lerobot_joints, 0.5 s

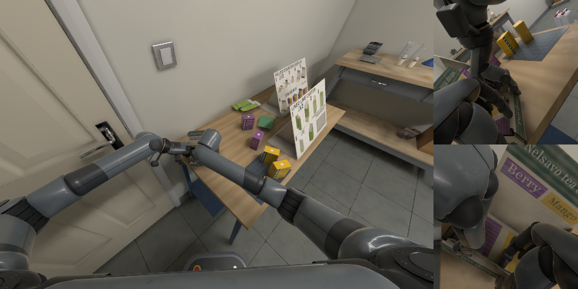R joints 35 12 -50 86 15 -87 60, 555 17 28, -26 1 -97, 96 -4 -26, 2, tips 16 34 123, 25 60 123, 6 45 63, -14 43 56. L joints 32 56 -46 104 87 -47 -37, 543 116 58, 5 -15 -99, -31 94 -16, 22, tips 16 -18 124, 26 -70 125, 6 -44 75, -13 -41 67. Torso joints 686. Base. Camera 127 -4 639, 66 -3 -75, -4 -100 0
{"right_j1.pos": 34.7, "right_j2.pos": 12.3, "right_j3.pos": -49.8, "right_j4.pos": 86.4, "right_j5.pos": 15.5, "right_j6.pos": -86.5, "right_j7.pos": 59.7, "right_grip.pos": 2, "right_thumb_x.pos": 16.1, "right_thumb_y.pos": 34.3, "right_thumb_z.pos": 122.6, "right_index_x.pos": 24.8, "right_index_y.pos": 60.4, "right_index_z.pos": 123.1, "right_middle_x.pos": 5.6, "right_middle_y.pos": 45.0, "right_middle_z.pos": 63.5, "right_ring_x.pos": -13.6, "right_ring_y.pos": 43.0, "right_ring_z.pos": 56.5, "left_j1.pos": 31.9, "left_j2.pos": 55.5, "left_j3.pos": -46.2, "left_j4.pos": 104.4, "left_j5.pos": 87.2, "left_j6.pos": -46.5, "left_j7.pos": -37.3, "left_grip.pos": 23, "left_thumb_x.pos": 16.5, "left_thumb_y.pos": -18.4, "left_thumb_z.pos": 124.1, "left_index_x.pos": 25.7, "left_index_y.pos": -70.4, "left_index_z.pos": 124.8, "left_middle_x.pos": 5.6, "left_middle_y.pos": -43.7, "left_middle_z.pos": 74.7, "left_ring_x.pos": -13.1, "left_ring_y.pos": -40.5, "left_ring_z.pos": 66.6, "t1.pos": 686.1, "forward.pos": 0.0, "left.pos": 0.0, "turn_left.pos": 0.0}

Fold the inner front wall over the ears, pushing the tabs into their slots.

{"right_j1.pos": 34.6, "right_j2.pos": 12.1, "right_j3.pos": -50.0, "right_j4.pos": 85.5, "right_j5.pos": 15.7, "right_j6.pos": -86.0, "right_j7.pos": 59.5, "right_grip.pos": 0, "right_thumb_x.pos": 20.0, "right_thumb_y.pos": 48.8, "right_thumb_z.pos": 118.2, "right_index_x.pos": 23.8, "right_index_y.pos": 48.7, "right_index_z.pos": 119.1, "right_middle_x.pos": 5.6, "right_middle_y.pos": 44.5, "right_middle_z.pos": 63.7, "right_ring_x.pos": -13.5, "right_ring_y.pos": 42.8, "right_ring_z.pos": 56.2, "left_j1.pos": 31.9, "left_j2.pos": 55.7, "left_j3.pos": -46.1, "left_j4.pos": 104.7, "left_j5.pos": 87.2, "left_j6.pos": -46.7, "left_j7.pos": -37.1, "left_grip.pos": 25, "left_thumb_x.pos": 16.6, "left_thumb_y.pos": -18.4, "left_thumb_z.pos": 124.1, "left_index_x.pos": 25.7, "left_index_y.pos": -74.4, "left_index_z.pos": 124.8, "left_middle_x.pos": 5.6, "left_middle_y.pos": -43.9, "left_middle_z.pos": 74.5, "left_ring_x.pos": -13.2, "left_ring_y.pos": -40.5, "left_ring_z.pos": 66.7, "t1.pos": 685.9, "forward.pos": 0.0, "left.pos": 0.0, "turn_left.pos": 0.0}
